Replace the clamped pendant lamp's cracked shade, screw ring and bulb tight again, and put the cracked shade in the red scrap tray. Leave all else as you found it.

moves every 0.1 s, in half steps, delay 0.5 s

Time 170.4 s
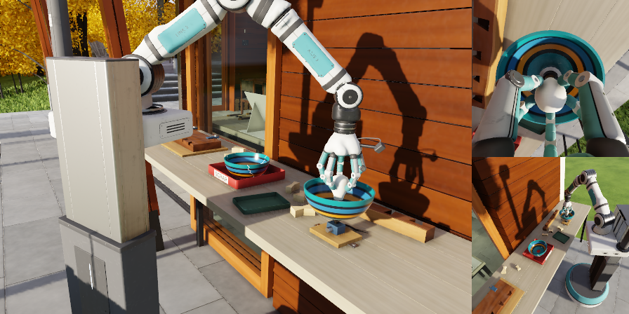C516 R579599505500600500401500490052t500467647i532489647m520528647r480528647l468489646e502470516

R497498499500394500500t500498500i503499500
R497498499500394500500
R497498499500394500500
R497498499500394500500
R497498499500394500500
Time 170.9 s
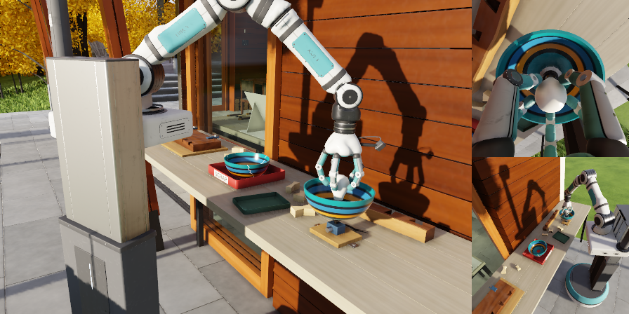C516 R579600506500600501414500449060t500462647i536488647m522531647r478531647l464488647e502470516

R497498499502394499500
R497498499502394499500
R497498499500394500500
R498498501500394500500
R498498501500394500500
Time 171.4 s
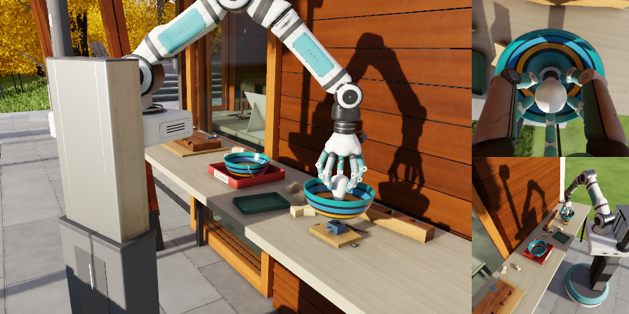C516 R579600506499600500495500400062t500461647i538487647m523532647r477532647l463488647e502470516

R497498499500394500500
R497498499500394500500
R497498499500394500500
R498498501500394500500
R497498502500394500500
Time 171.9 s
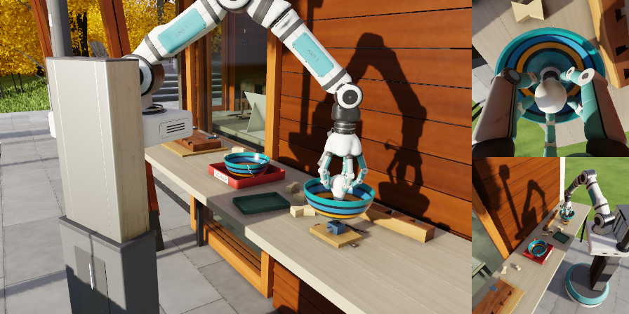C516 R579600506499600500580501441062t500461647i538487647m523532647r477532647l463488647e502471516

R497498499500394500500
R497498499500394500500
R497496499500394500500
R497498499500394500500
R497498499502394499500
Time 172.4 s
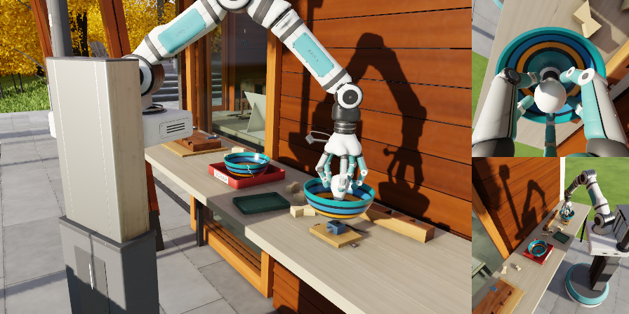C516 R579600506499600500594501534062t500461647i538487647m523532647r477532647l463488647e502470516

R498498501502394499500
R498496501499394498500
R497498499499394498500
R496498500500394500500
R497498499500394500500
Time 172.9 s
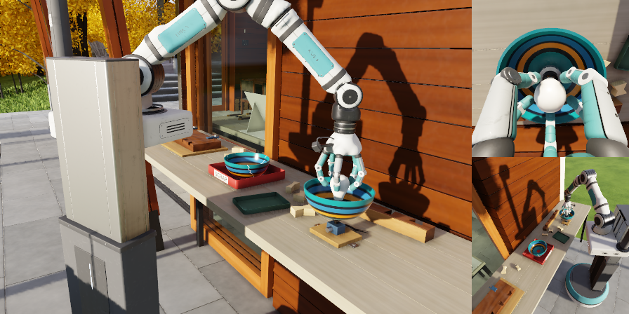C516 R579600505500600500524500597062t500461647i538487647m523532647r477532647l463488647e502470516

R498498501500394500500
R497498499500422500500
R497498499500464500500
hold
hold
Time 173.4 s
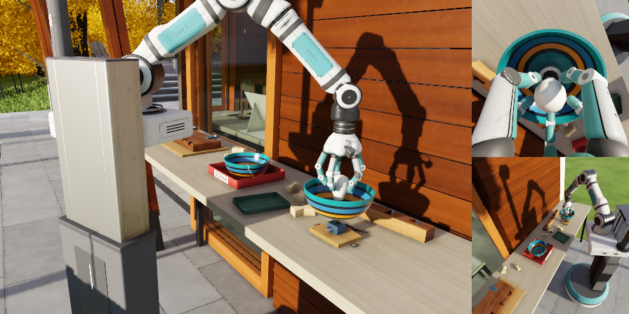C516 R579600505500600500433500574062t500461647i538487647m523532647r477532647l463488647e502470516

Rt500503500i497501500m499498500r501498500l502501500
Rt500506500i494502500m497495500r503495500l505502500
Rt500509500i491503500m495492500r505492500l508503500
Rt500506500i490504500m494491500r506491500l510503500
R498498501500504500500t500500499i499501500m499499500r501499500l502500500
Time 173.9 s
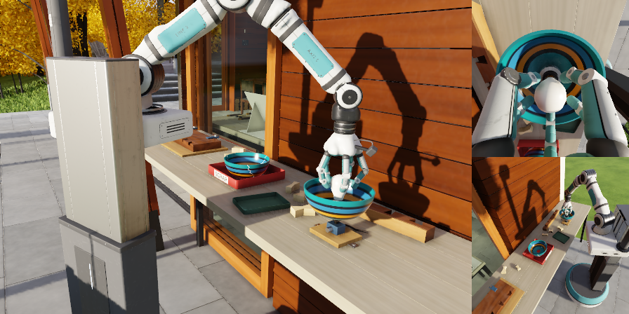C516 R579600505500600500407500537062t500461647i538487647m523532647r477532647l463488647e502470516

R497498502500512500500t500505498i493502497m496494497r504495497l505501498
R498500501500548500500t500510496i487504494m492490494r507490494l511503495
R497498499500584500500t500513495i483506492m489486492r510486493l515505493
R497498499499602498500m490487493
R498498501499606498500
R497496502500606500500
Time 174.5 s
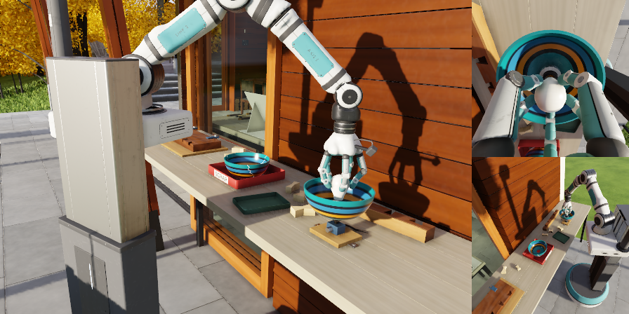C516 R579599505500600500408500539052t500466647i533489648m520527648r480527648l468490648e502470516

R498498501500606500500
R497498499500606500500
R496496500500606500500
R498498501500606500500
R498498501500606500500
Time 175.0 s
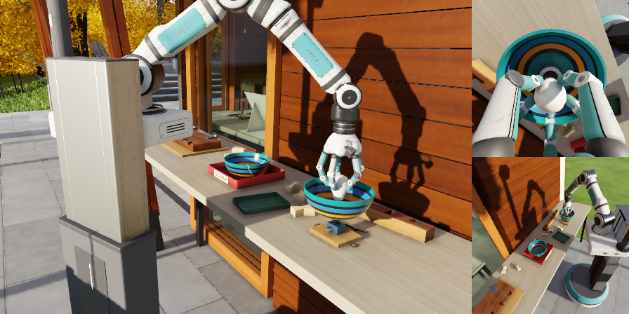C516 R579600505500600500464500593049t500467647i531489647m519526647r481526647l469490646e502470516

R496496500500606500500
R497498499500606500500
R498498501500606500500
R497496502500606500500
R496498500500606500500
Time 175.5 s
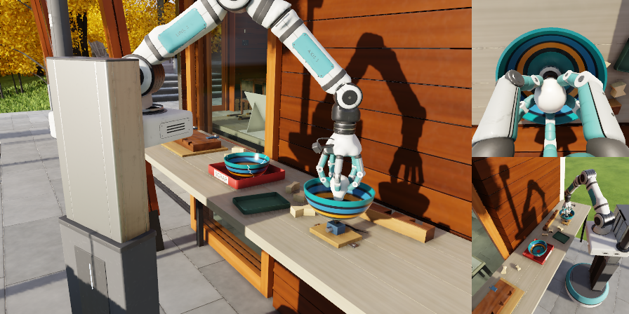C516 R579600505500600500558500582049t500467647i531489647m519526647r481526647l469490646e502471516

R497498499500606500500
R497496502500606500500
R497498502500606500500
R497498499500606500500
R497496499500606500500
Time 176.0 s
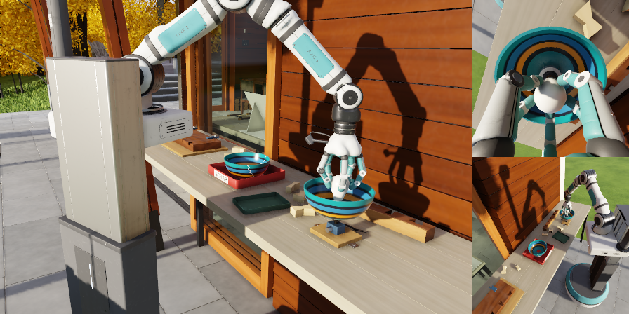C516 R579600505500600500600500497049t500467647i531490647m519526647r481526647l469490646e503471516

R497498502500606500500
R497498502500606500500l515503494
R497496502500606500500
R497498499500608500500
R497498499499608498500
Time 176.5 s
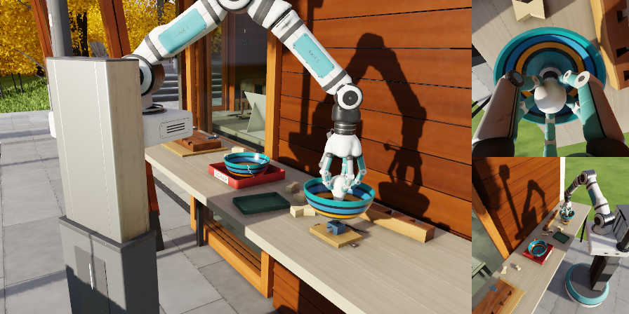C516 R579600505499600500554500416049t500467646i531490647m519526647r481526647l469490646e503471516

R497496502499606498500
R497498502500606500500
R498498501502606499500
R498498501500606500500
R498496501500578500500
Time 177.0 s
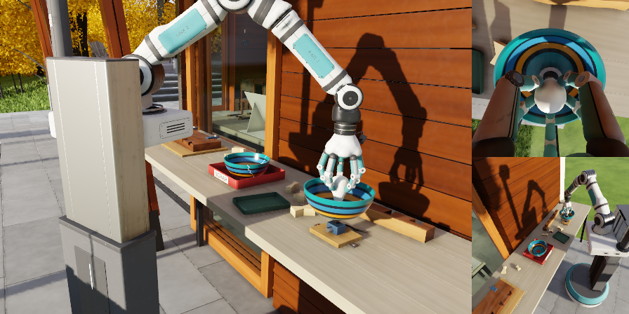C516 R579600505499600500459500409049t500467646i531490647m519526647r481526647l469490646e503471516

R498496501500536500500
hold
hold
Rt500508498i489504496m493490496r506490496l511503496
Rt500502499i497501499m498497499r502497499l503501499
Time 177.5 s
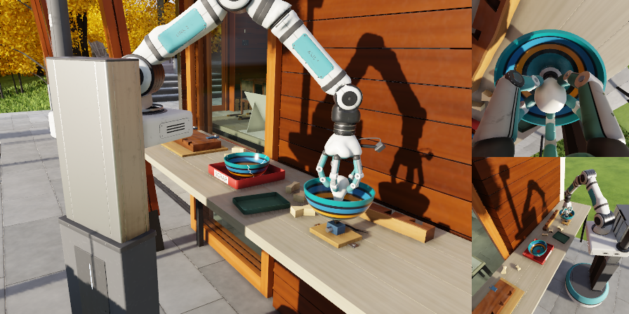C516 R579601505500600500402500481049t500467646i531490647m519526647r481526647l469490646e503471516

Rt500499500i501500500m500501500r500501500l499500500
hold
R497498499500496500500t500499500m500500499r500501500l499500500
R496498500500486500500i500500499m500500499r499500500
R496498500500452500500t500497500i503499500m502502500r498502500l497499500
R497498499500416500500t500496500i505498500m503504500r497504500l496498500
R498498501500398500500i504498500
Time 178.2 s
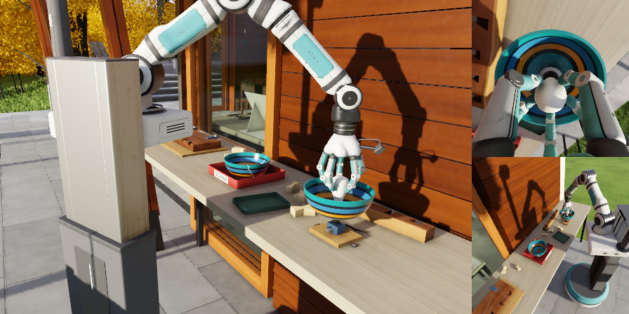C516 R579600505500600500401500489053t500466647i533489647m520528647r480528647l467490647e503471516

R498498501502394499500i502499500m501502500
R497498499502394499500
R496498498500394500500
R497498499499394498500
R498498501500394500500
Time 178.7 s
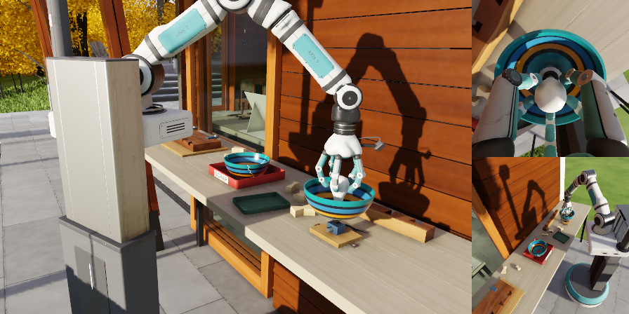C516 R579600506500600500420500440061t500462647i537488647m523531647r477531647l464488647e503471516

R498498501500394500500
R497498499500394500500
R496498500500394500500
R497498499500394500500
R497498499500394500500
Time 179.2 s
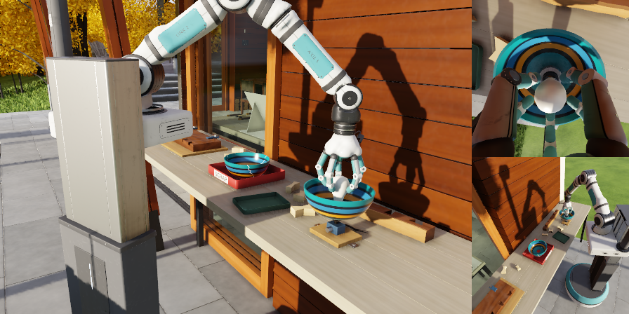C516 R579600505500600500505500400063t500461647i538488647m523532647r477532647l463488647e503471516

R497498499500394500500
R498498501500394500500
R498498501500394500500
R497498499500394500500
R496498500500394500500
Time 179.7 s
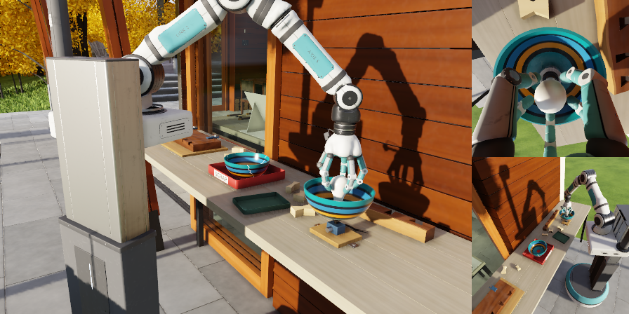C516 R579600505500600500586500449063t500461647i538488647m523532647r477532647l463488647e503471516

R497496499500396500500
R498496501500394500500
R498498501500394500500
R497498499500394500500
R497498499500394500500
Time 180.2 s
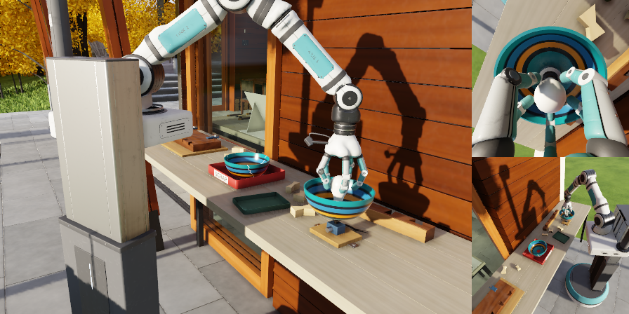C516 R579601505500600500590500543063t500461647i538488647m523532647r477532647l463488647e503471516

R497498499500394500500
R497498502500394500500
R497498499500394500500
R497498499500394500500
R497498499500394500500
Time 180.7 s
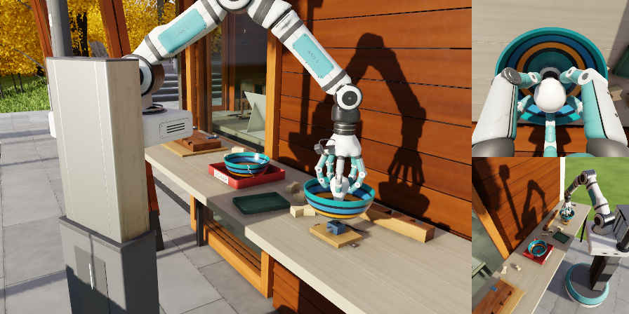C516 R579600505500600500514500599063t500461647i538488647m523532647r477532647l463488647e503471516

R498498501502394499500
R498498501502422499500
R497498499499464498500
hold
R496498500500500500500
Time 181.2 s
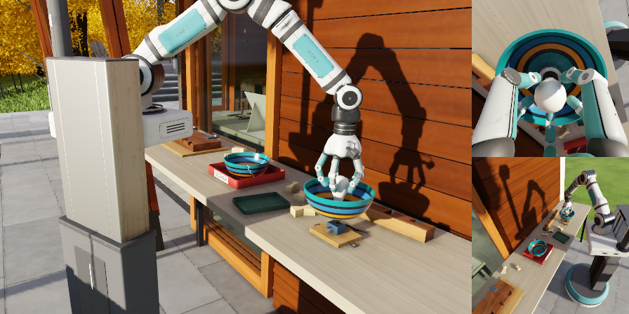C516 R579600505500600500426500567063t500461647i538488647m523532647r477532647l463488647e503471516

hold
Rt500501500i499500500m500499500r501499500l501500500
Rt500505500i496502500m498497500r503496500l504502500
Rt500508500i493503500m496494500r505493500l507503500
Rt500510500i490503500m494492500r506491500l510503500
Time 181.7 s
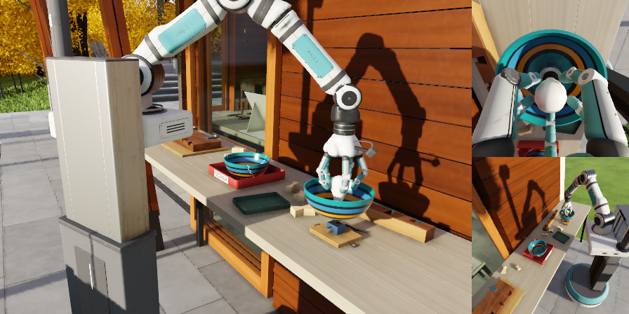C516 R579601506500600500407500537063t500461647i538488647m523532647r477532647l463488647e503471516

Rt500501500i494502500m496494500r504495500l505502500
R497498499500502500500t500503499i497501499m499498499r502497498l503501499
R497498499500506500500t500508496i491503496m495493496r506492495l509503496
R497498499500532500500t500513495i486505493m492489494r509487493l514504493
R497498499500572500500t500514494i483505492m490487493r510485492l517505492
R496498500500598500500t500513495i484505493
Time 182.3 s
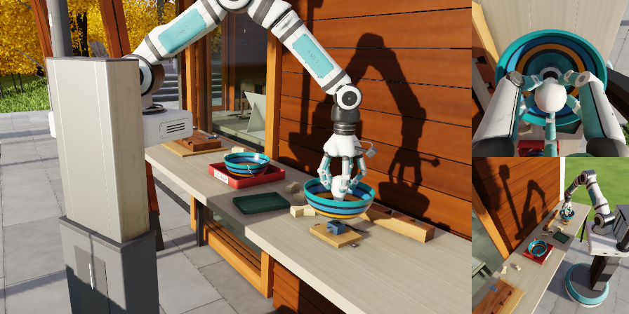C516 R579600505500600500407500537051t500466648i532490648m520527648r481527648l468490648e502471516

R497498502500606500500
R497496502500606500500r510486493l516505493
R496496500500606500500
R497498499500606500500
R497496499500606500500
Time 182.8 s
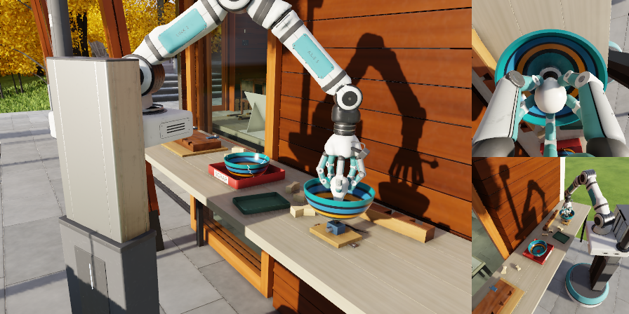C516 R579601505500600500433500574049t500468647i531490647m519527646r481526647l469490647e503471516

R497496502500606500500
R497498502500606500500
R497496502500606500500
R497496502500606500500
R497498502500606500500
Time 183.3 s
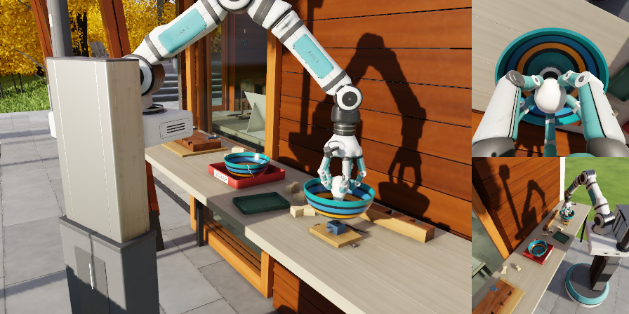C516 R579601505500600500524500597049t500468647i531490647m519527646r481526647l469490647e503471516

R497496502500606500500
R498496501500606500500
R498498501500606500500
R497496502500606500500
R497496502499606498500
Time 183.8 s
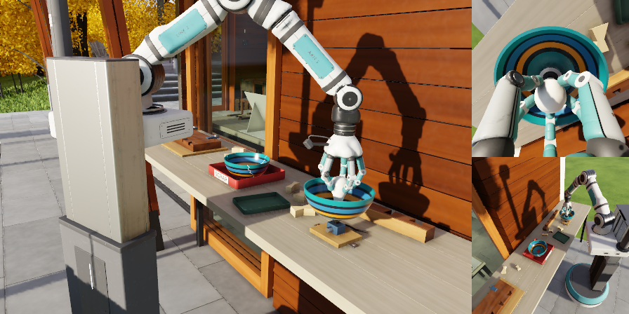C516 R579601505500600500594501534049t500468647i531490647m519527646r481526647l469490647e503471516

R498498501499606498500
R498496501500606500500
R498496501502606499500
R498498501502606499500
R498496501500606500500
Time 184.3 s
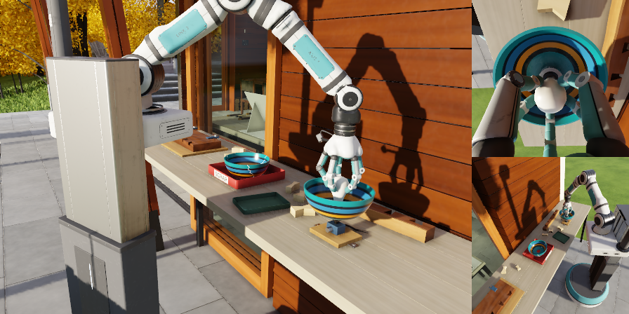C516 R579601505499600500580500441049t500468647i531490647m519527646r481526647l469490647e503471516

R498496501500606500500
R498498501500606500500
R497496499500606500500
R497496499500606500500
R498498501499606498500
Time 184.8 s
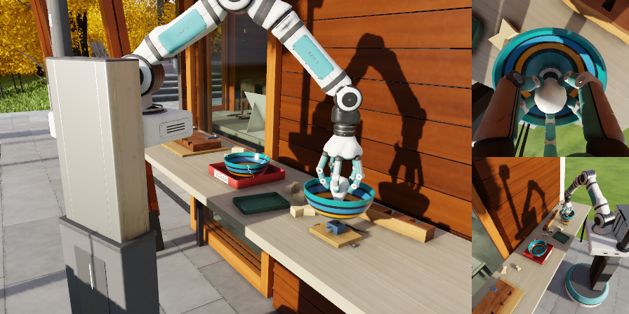C516 R579601505500600500495500400049t500468647i531490647m519527646r481526647l469491647e503471516

R497498502500606500500
R496496500500594500500i484503493m492486493l516504493
R497496499500554500500
R498496501500518500500
hold
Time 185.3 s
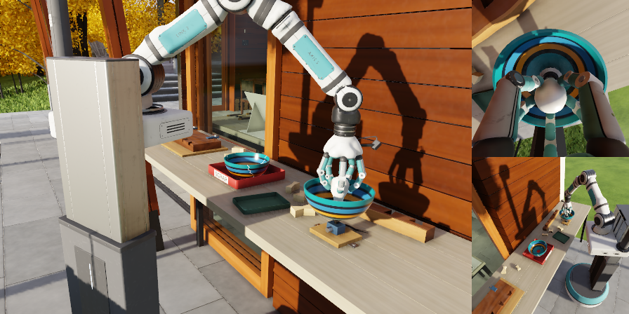C516 R579601505500600500414500448049t500468647i531490647m519527646r481526647l469491647e503471516

hold
Rt500508497i489503496m494491496r506490496l510503496
Rt500502499i497501499m499498499r502498499l503501499
Rt500499500i501500500m501500500r500501500l499500500
R497496499500498500500
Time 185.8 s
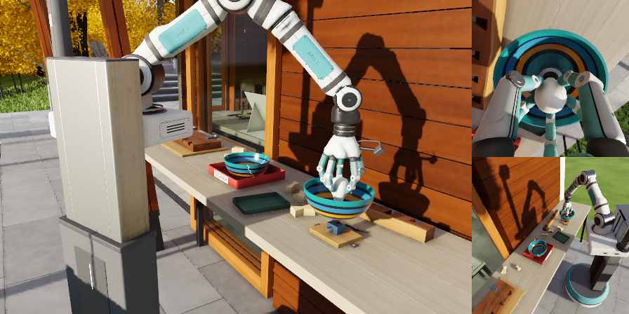C516 R579601505500600500401500490049t500468647i531490647m520526646r481526647l469490646e503471516

R497498499500496500500t500499500m500501500r499500500l499500500
R497498499500488500500i500499500r499500500l499499500
R496498500500456500500t500496500i503498500m502503500r498503500l497499500
R496498500500424500500t500495500i505498500m503504500r497505500l495498500
R497498499500408500500i504499500r497504500
R498498501500404500500m501501500r498502500
R498498501500404500500
R497498499502404499500
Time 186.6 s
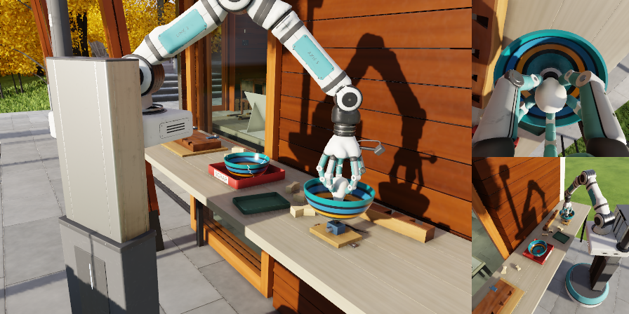C516 R579601505500600500402500481054t500465647i533489647m521529647r480528647l467490647e503471516

R497498499502404499500
R497498499500404500500
R497498499500404500500
R497498499500404500500
R497498499500406500500
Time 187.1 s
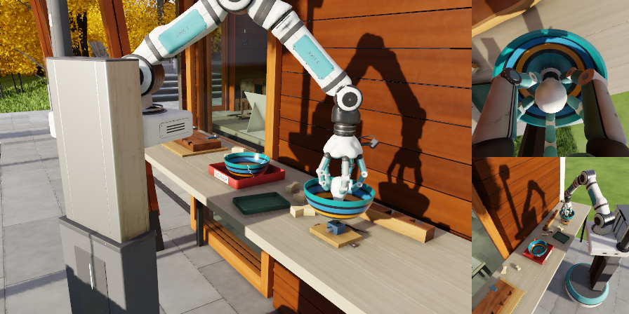C516 R579601506500600500449500414063t500461647i538488647m523532647r477532647l462488647e503471516

R497498502500412500500
R497498502500444500500
R497498499500478500500
hold
hold
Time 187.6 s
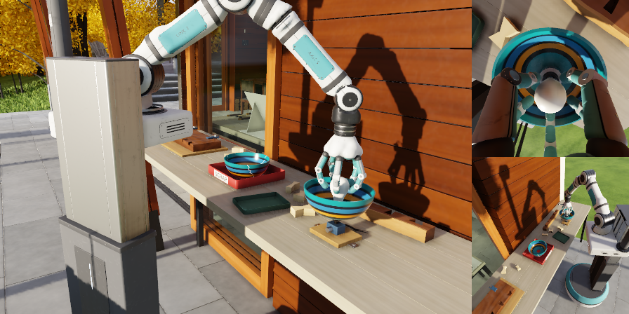C516 R579601505499600500535500406063t500461647i538488647m523532647r477532647l462488647e503471516

Rt500503500i497501500m499499500r502497500l502500500
Rt500506500i494502500m497496500r504494500l506502500
Rt500509500i491503500m495493500r506492500l509503500
R498498501500502500500i490503500m494491500l510503500
R498498501500504500500t500501499i499500499m497496500r501499499l503501499
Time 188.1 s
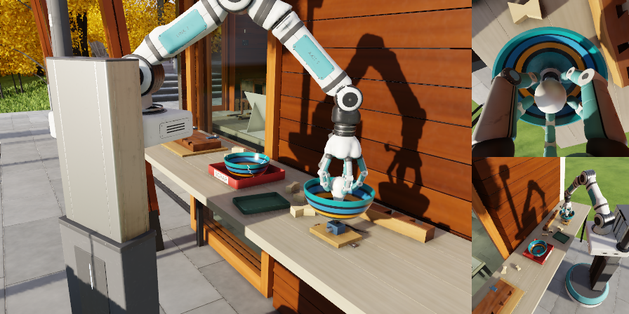C516 R579601505499600500564500424063t500461647i538488647m523532647r477532647l462488647e503471516

R497498499499512498500t500505498i494502497m497496498r505493497l506502497
R497498499499540498500t500510496i488504494m493491495r509488494l512504494
R497498502500570500500t500514495i483506493m490487493r511485493l517505493
R498498501502584499500r511485492
R497498499502586499500t500512495
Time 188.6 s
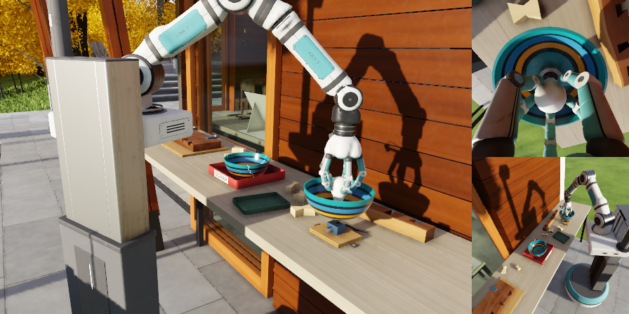C516 R579601505499600500563500423052t500466648i532490648m520527648r480528648l468490648e503471516

R497498499500586500500
R498498501500586500500
R498498501500586500500
R497498499500582500500
R497496499500562500500
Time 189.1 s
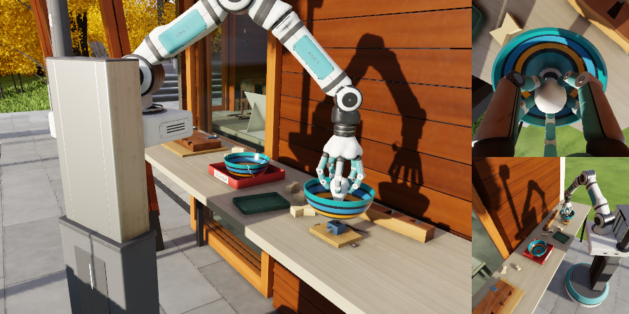C516 R579601505500600500509500400049t500468647i531490647m519527647r481527647l469490647e503471516

R496496500500538500500
R496498500500528500500
R497498499500526500500
R497496499500524500500
R497496499500524500500
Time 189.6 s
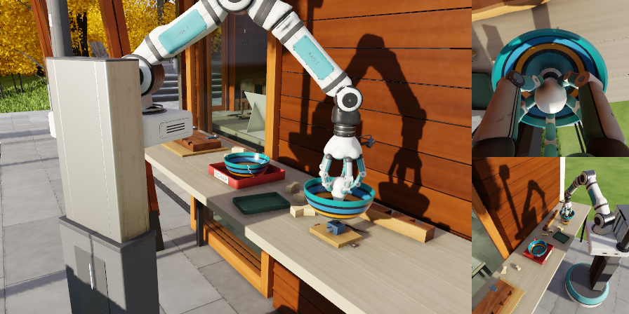C516 R579602505500600500441500420049t500468647i531490647m520527647r481527647l469490647e503472516

R497498499500526500500m490488493r509485493
R497496499499526498500
R496496500499526498500
R497496499500526500500
R497496499500528500500i485508493m487489493r507483493l516501494
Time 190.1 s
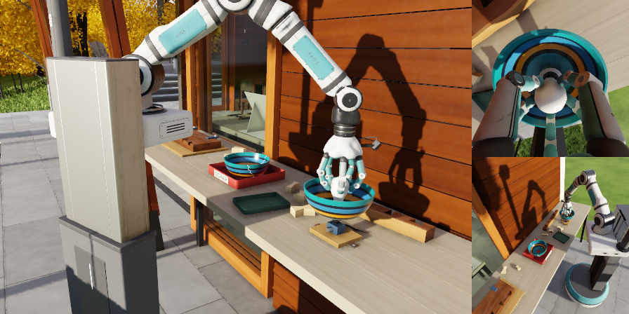C516 R579602505500600500423500436049t500468647i531490647m520526647r481527647l469490647e503471516

R497498499500490500500i485510493m485490493r505482493l516499494
Ri486513493m484491493r504481493l517497494
hold
hold
hold
